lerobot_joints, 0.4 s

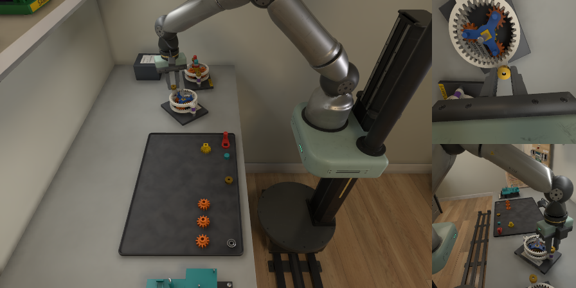R joints -4 41 -27 86 21 58 43, 606 -141 85, 0 0 -100, 95 31 0, 22. Torso joints 512. Base. Camera 441 762 662, 0 -71 -71, -100 0 1
{"j1.pos": -4.1, "j2.pos": 40.7, "j3.pos": -27.2, "j4.pos": 86.2, "j5.pos": 20.6, "j6.pos": 57.8, "j7.pos": 43.4, "grip.pos": 20, "t1.pos": 512.0, "forward.pos": 0.0, "left.pos": 0.0, "turn_left.pos": 0.0}

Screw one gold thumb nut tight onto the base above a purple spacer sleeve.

{"j1.pos": -10.9, "j2.pos": 43.7, "j3.pos": -38.3, "j4.pos": 86.1, "j5.pos": 29.4, "j6.pos": 60.3, "j7.pos": 88.5, "grip.pos": 10, "t1.pos": 512.1, "forward.pos": 0.0, "left.pos": -0.1, "turn_left.pos": 0.0}
